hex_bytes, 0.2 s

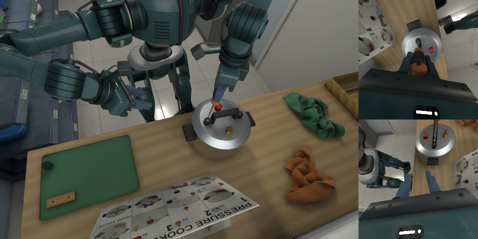R -73 424 317, 60 71 37, 52 1 -85, 39. L 144 404 340, 0 100 0, 27 0 96, 33. Base. Camera 1552, 6 86 51, 100 -7 0

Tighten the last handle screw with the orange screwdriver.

800800800800800800A427FF7F67FE7FD8067F5FF0800800800
